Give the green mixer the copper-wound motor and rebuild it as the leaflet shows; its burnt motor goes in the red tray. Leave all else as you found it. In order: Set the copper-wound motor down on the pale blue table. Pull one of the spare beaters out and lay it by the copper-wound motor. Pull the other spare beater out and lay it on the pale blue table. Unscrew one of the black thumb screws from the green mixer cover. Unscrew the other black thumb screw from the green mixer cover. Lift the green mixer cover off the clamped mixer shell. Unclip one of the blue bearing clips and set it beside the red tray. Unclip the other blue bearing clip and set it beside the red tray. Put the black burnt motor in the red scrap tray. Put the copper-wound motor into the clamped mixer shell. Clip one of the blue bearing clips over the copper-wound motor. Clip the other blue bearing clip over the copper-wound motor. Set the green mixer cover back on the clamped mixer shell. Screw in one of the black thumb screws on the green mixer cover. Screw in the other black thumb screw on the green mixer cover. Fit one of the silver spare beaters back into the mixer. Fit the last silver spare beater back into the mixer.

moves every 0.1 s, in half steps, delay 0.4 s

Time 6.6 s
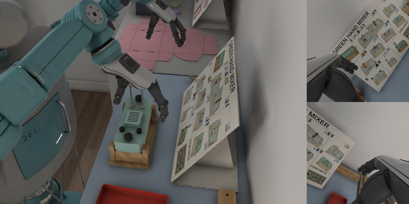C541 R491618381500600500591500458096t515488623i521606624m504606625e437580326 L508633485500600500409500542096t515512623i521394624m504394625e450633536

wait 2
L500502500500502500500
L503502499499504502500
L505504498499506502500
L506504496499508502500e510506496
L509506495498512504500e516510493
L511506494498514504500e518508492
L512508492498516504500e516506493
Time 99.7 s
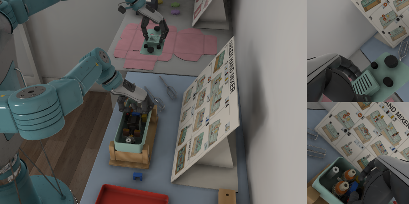C541 R484671432500600501599501485018t517524606i517570608m506544574e440608366 L499657531501600498401502515041t515481624i523425625m506424625e408616565

Rt500502501i500497500
Rt501505500i501495500
Rt501505500
Ri501495500
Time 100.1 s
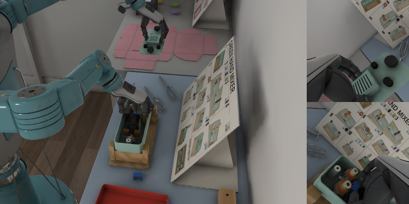C541 R484672433499600501599501485018t517524606i517570607m506544574e440607367 L499657531502600498401502515041t515481624i523425625m506424625e408616565

Ri499500500
Rt500503500i499501500
Rt500503498i501495498m500500499
Rt501509496i502489495m500500497
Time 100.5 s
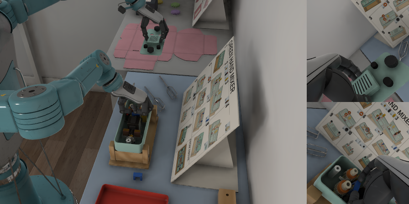C541 R484672433499600501599501485013t517527606i518566608m506544574e440607367 L499657531501600498401502515041t515481624i523425625m506424625e408616565

Rt501513494i503484492
Rm500500497
Rt501515493i503484492m500500497
Rm500500497
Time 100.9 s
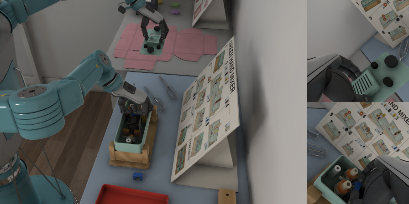C541 R484673433499600501599501485011t517528606i517565608m507544574e440608367 L499657531501600498401502515041t515481624i523425625m506424625e408616565

Rm500500497
R498504499
R500498500m500500497
R500490500
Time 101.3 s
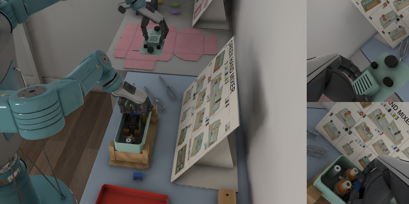C541 R484673433499600501599501485011t517528606i517565608m507544570e440608367 L499657531501600498401502515041t515481624i523425625m506424625e408616565

R500480500m500500497
R499472497
R494460487
R490452472i503484492m500501499
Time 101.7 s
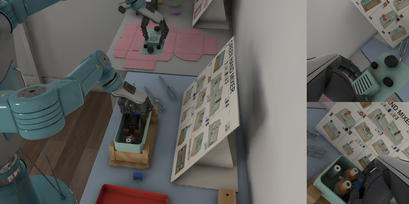C541 R484672433499600501599501485011t517528607i517565608m507544567e440607367 L499657531501600498401502515041t515481624i523425625m506424625e408616565

R478468443
R467490416e467486417
R461502398
R460502397
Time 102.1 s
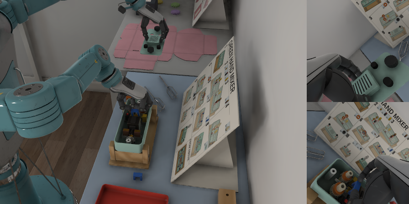C541 R484667432500600501599501485011t517528607i517565608m507544564e439605365 L499657531501600498401502515041t515481624i523425625m506424625e408616565

R459502399
R461506400
R466524408e435516422
R472546426e446524441
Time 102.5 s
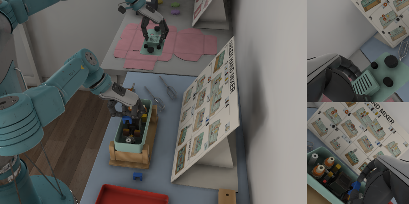C541 R477663415500600501599500485012t518528607i517565608m507545563e432602349 L499657531501600497401502515041t515481624i523425625m506424625e408616565

R483570456
R492588482
R499588497
R502576501
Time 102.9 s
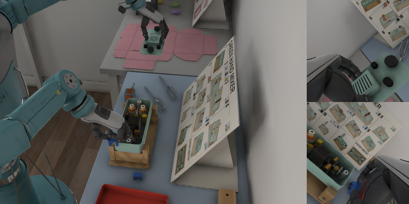C541 R469665395500600501599500485012t518528607i517565608m507545563e419605330 L499657531501600497401502515041t515481624i523425625m506424625e408616565

R499554502
R498536499e509510506
R500518500e505504504
Re502500501
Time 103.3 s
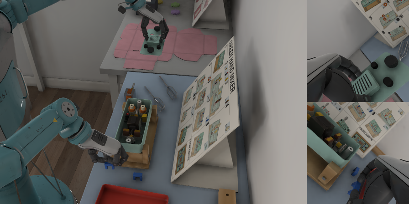C541 R467681389499600501599501485012t518528607i517565608m507545563e416614326 L499657531501600498401502515041t515481624i523425625m506424625e408616565

hold
hold
hold
Rt501508497i502491496
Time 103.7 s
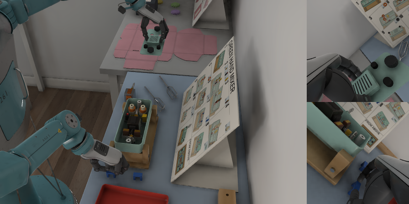C541 R467690389500600501599501485012t517528606i517565608m507545563e418617327 L499657531501600498401502515041t515481624i523425625m506424625e408616565

R500500500t501500500i500499500
Rt500499500i500501500
Rt499498500i499502500
Rt499497500i499503500
R500496500t499497500i499504500m500500501
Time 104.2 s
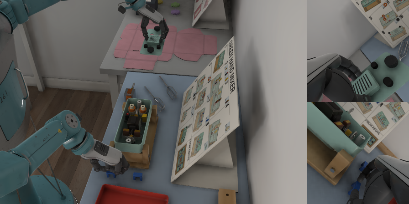C541 R467690389500600501599501485012t517528606i517565609m507545563e418617327 L499657531502600498401502515041t515481624i523425625m506424625e408617565

R500474500t500496500i500505499m500499505
R500450500t500497500m500500506
R500442500m500500506
R500450500m500500506
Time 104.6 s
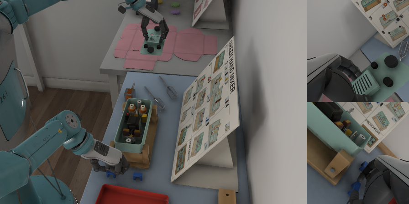C541 R467690389499600501599501485015t517526606i517567609m507545563e418617327 L499657531501600498401502515041t515481624i523425625m506424625e408617565

R500470500
hold
Rm500500501
hold
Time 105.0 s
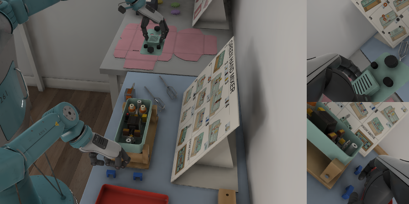C541 R467681389500600501599500485021t517523606i517572608m507544569e416614326 L499657531501600498401502515041t515481624i523425625m506424625e408617565

hold
Rt500498504i499503506m499499505
Rt501489513i500514515m499504523
Rt502477517i503525516m498523542
Rt498470511i506527508m499555542
Rt498478503i506517501m499552526
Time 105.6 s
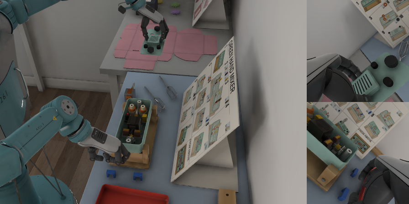C541 R467678389500600501599501485021t517522606i517572608m507544574e416612326 L499657531501600498401502515041t515481624i523425625m506424625e408617565

Rt498489499i504507499m503537507
Rt499496499m502516500
hold
hold
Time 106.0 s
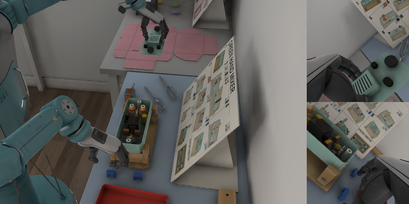C541 R467678389500600501599501485069t518499624i519599625m504568618e416612326 L499657531501600498401502515041t515481624i523425625m506424625e408617565

R500484500t500509501i501493501m500496500
R500466500t500515502i501488501m500490500
R499450502t500516501i500486501m500488500e494472500
R503440508t500513500i500488500m500488500
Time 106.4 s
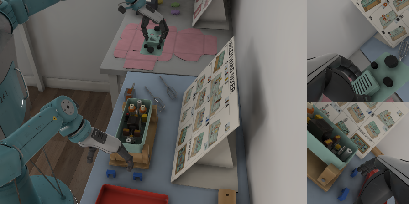C541 R467678389500600501599501485096t515488623i523606624m506605625e416612326 L499657531501600498401502515041t515481624i523425625m506424625e408617565

R512440529t500511500i500489500m500488500
R524450553t500513500i500490500m500488500
R536472577t500506500i500489500m500488500
R541490590t500503500i500495500m500495500e565476585
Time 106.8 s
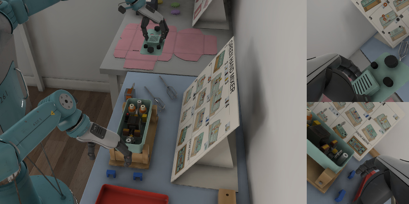C541 R467671389500600501599500485078t515502625i524593626m506597625e415609325 L499657531501600498401502515041t515481624i523425625m506424625e408617565

R540500592t500502500i500496500m500495500
R539500585t500498500i500499500m500499500
R533504574t500506499i500495499m500496499
R528506563t500501500i500499500m500498500
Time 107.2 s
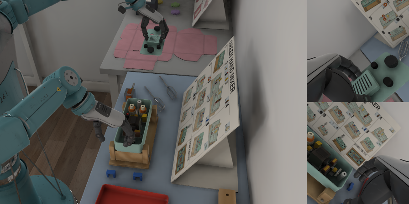C541 R472661399499600501599501485050t515515625i524579626m506581625e422603334 L499657531501600498401502515041t515481624i523425625m506424625e408617565

R520520542t500507499i500497499m500496499
R512532524t499500500i500502500m501500500
R504534510t500499500
R501528503
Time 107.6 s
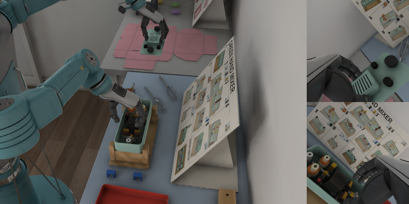C541 R480661417499600500599501485045t515516624i524575625m506577625e433601351 L499657531501600498401502515041t515481624i523425625m506424625e408616565

R498516499
hold
Rm499500500
hold
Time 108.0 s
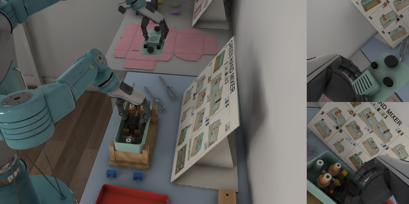C541 R483667424499600501599501485041t515519624i524575625m507575625e437605358 L499657531501600498401502515041t515481624i523425625m506424625e408616565

Rt500502500i500498500m500498500
Rt500505500i500496500m500496500
Ri500496500m500496500
Rt500504500i500496500m500499500
R500500500t500503500i500501500m500501500
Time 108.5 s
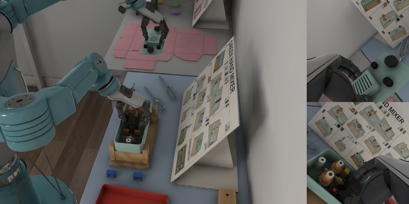C541 R483669424500600501599501485042t515518624i524575625m506575625e437606358 L499657531501600498401502515041t515481624i523425625m506424625e408616565

Rt499500500i500501500
Rt500510498i499494499m500494499
Rt502522494i499488498m500488497
Rt503530489i498484496m499484495
Rm499486495
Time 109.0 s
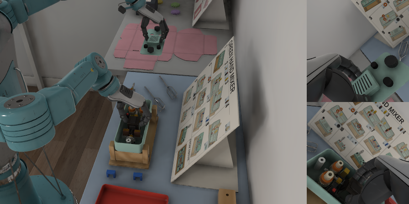C541 R483669424500600501599501485035t515523624i524573625m506574625e437606358 L499657531501600498401502515041t515481624i523425625m506424625e408616565

Rt503530489i498484496m499485495
hold
hold
R500488500e497484501
R500474500
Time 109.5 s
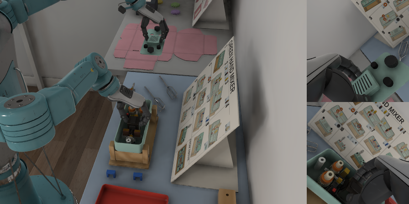C541 R483669424500600501599501485030t515526624i523571625m506571625e437606358 L499657531501600498401502515041t515481624i523425625m506424625e408616565

R500450500
R501434492500494500500
R501448460500476500500
R501476427500456500500
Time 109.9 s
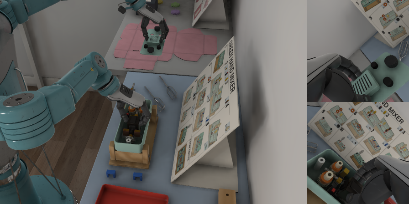C541 R483668424499600501599501485030t515526624i523571625m506571625e437605358 L499657531501600498401502515041t515481624i523425625m506424625e408616565

R501492408500446500500e439516389
R500496405500442500500e432518397
R502496406500442500500e429522409 Lt505461486i499520496
R502498406500442500500e435528426
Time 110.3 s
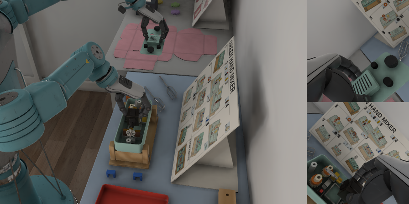C541 R483658418499600500600501497030t515526624i523571625m506571625e434601353 L499657531501600497401502515041t515481624i523425625m506424625e408616565

R502498404500442500500e439530438
R502502404500442500500e448528453
R502516406498442499500
R501532408498442499500
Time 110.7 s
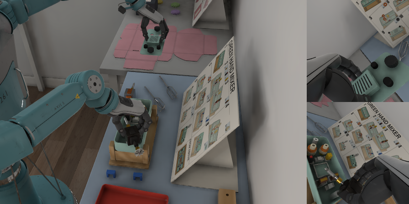C541 R483657398499600500593501538030t515526624i523571625m506571625e420605331 L499657531501600497401502515041t515481624i524424626m506424625e408617565

R501550412500444500500
R503560419500450500500
R500554435498460499500
R501538455499472497500t502529489i499483495
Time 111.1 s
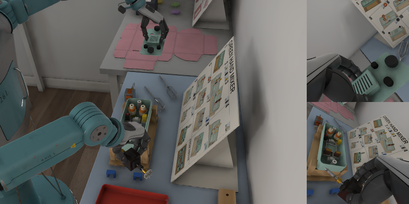C541 R483660378499600500569501572030t515526624i523571625m506571625e409611321 L499657531502600498401502515041t515481624i524424626m506424625e408616565

R500518478501484498500
R499504493500494500500
hold
hold
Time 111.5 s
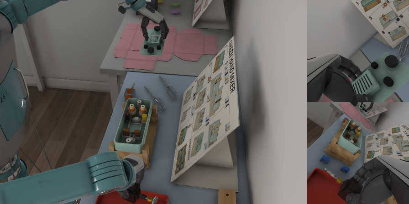C541 R484671362499600500542500591030t515526624i523571625m506571625e408619320 L499657531501600498401502515041t515481624i524424626m506424625e408616565

R500522500
R501546498e504512502
R499550497e506510502
R501534498498500499500
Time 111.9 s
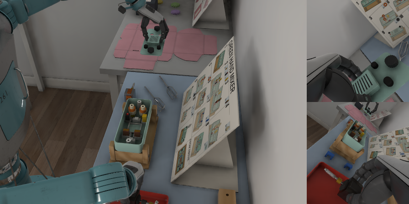C541 R484673360500600500538500593030t515526624i524570625m506571625e409620320 L499657531501600498401502515041t515481624i524424626m506424625e408616565

R498516499
hold
hold
R500500500
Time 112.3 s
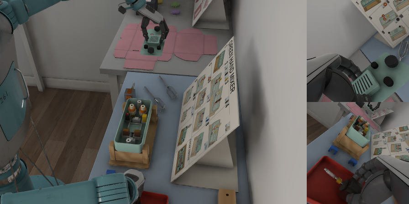C541 R484681360499600500538500593030t515526624i524570625m506571625e410622320 L499657531501600498401502515041t515481624i524424626m506424625e408617565

R500502500t502523493i498488497m500488496
R500500500t500508498i499496499m500496499
Rt500499500i500501500m500501500
Rt500499500
Rt500499500i500502500m500502500
Rt500499500i500502500m500502500
R500494500t500493500i500506500m500506500
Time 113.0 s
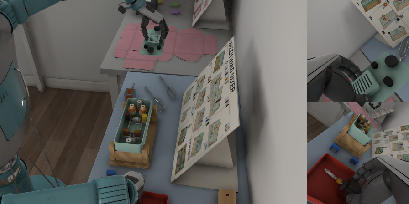C541 R484683360500600500538500593031t515525624i524571625m506571625e410622321 L499657531501600498401502515041t515481624i524424626m506424625e408617565

R499472502t500488500i500509500m500509500
R499448508500504500500t500491500i500506500m500506500
R497436535500512500500i500503500
R496432563502520501500
R495438587502528501500
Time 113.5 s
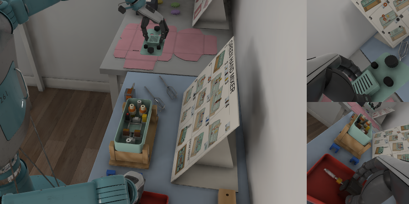C541 R484682360500600499538501593039t515521624i524575625m506575625e410622320 L499657531501600498401502515041t515481624i524424626m506424625e408617565

R493448597500532500500e513462512
R492464605500534500500
R492478609500536500500
R492492611502536501500
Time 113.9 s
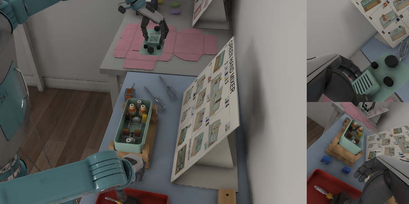C541 R483670367500600500545500589054t515513624i524581625m506581625e409618320 L499657531501600498401502515041t515481624i524424626m506424625e408617565

R492496611503538499500
R491500613502538501500e554468559
R491500613502538501500
R494500612500538500500
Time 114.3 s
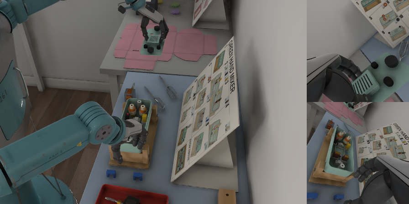C541 R482662389499600499566501575054t515512624i524581625m506581625e413611324 L499657531501600498401502515041t515481624i524424626m506424625e408616565

R494498612501538498500
R492500611503538499500e554482606
R491500613502538501500e547480618
R491500613500538500500e538482630
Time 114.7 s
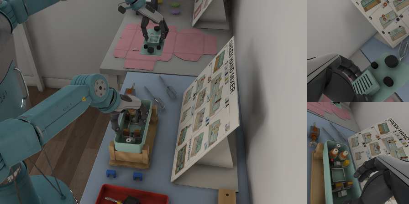C541 R480661413499600499584501555054t515512624i524581625m506581625e424605336 L499657531501600498401502515041t515481624i524424626m506424625e408616565

R492500611501536498500
R492508609501536498500
R492522609500536500500
R493538603500534500500
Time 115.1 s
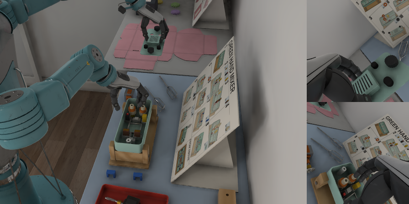C541 R478661436499600500595501530054t515512624i524581625m506581625e436601359 L499657531501600498401502515041t515481624i524424626m506424625e408617565

R492548594501530498500e494564616
R494544573501524498500e491574587
R494534552501516498500e489562565
R498520525501508498500
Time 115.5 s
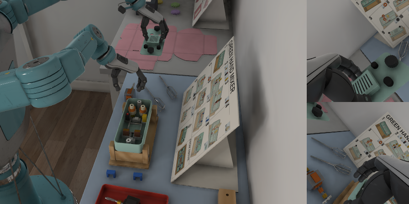C541 R477663460499600500600501503054t515512624i524581625m506581625e441602388 L499657531501600498401502515041t515481624i524424626m506424625e408616565

R499508508
hold
hold
R502522501t501503500i500498500m500498500e501522498
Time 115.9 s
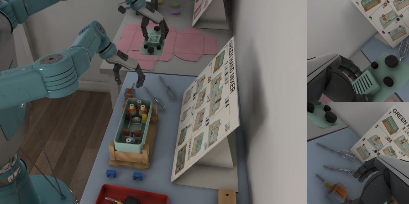C541 R476672476499600500599501485054t515512624i524581625m506581625e439615408 L499657531501600498401502515041t515481624i524424626m506424625e408616565

R500546500t501504500e501544498
R500552500t501514499i499493500m500494499e500554500
R500544500t500502500i500499500m500499500e498548499
R499526502t500512498i499493499m500493498e497530501
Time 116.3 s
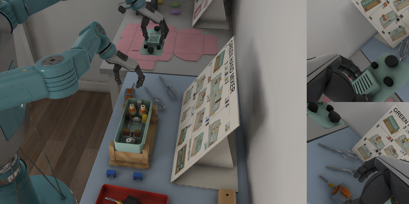C541 R476673477500600500599500484054t515512624i524581625m506581625e438616409 L499657531501600498401502515041t515481624i524424626m506424625e408616565

Rt499495501i500501500m500500501
R500502500m500501501
Rt500492501m500503501
Rt500497500
